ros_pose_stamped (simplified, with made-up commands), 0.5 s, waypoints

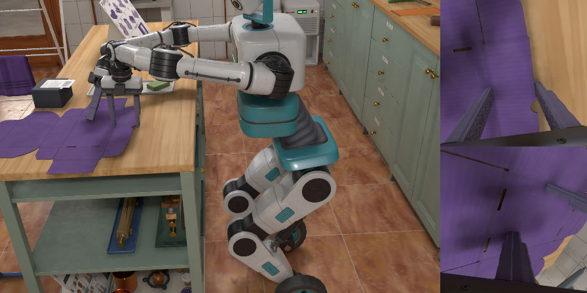R 656 -49 18, 30 61 -73, -14 79 60, 0. L 526 8 15, 6 -1 -100, -100 8 -6, 71. Base. Camera 254 1517 762, -3 -87 -50, -100 6 -4
right_pose: {position: {x: 0.6557, y: -0.0486, z: 0.0183}, orientation: {x: -0.014, y: 0.930, z: 0.326, w: 0.168}}
right_gripper: {position: 0.0000}
left_pose: {position: {x: 0.5260, y: 0.0079, z: 0.0146}, orientation: {x: -0.678, y: 0.735, z: -0.022, w: 0.018}}
left_gripper: {position: 0.0711}
base: {forward: 0.0000, left: 0.0000, turn_left: 0.000}

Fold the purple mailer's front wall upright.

right_pose: {position: {x: 0.6563, y: -0.0488, z: -0.0025}, orientation: {x: -0.013, y: 0.935, z: 0.316, w: 0.160}}
left_pose: {position: {x: 0.5378, y: 0.0075, z: 0.0124}, orientation: {x: -0.677, y: 0.735, z: -0.028, w: 0.022}}
left_gripper: {position: 0.0703}
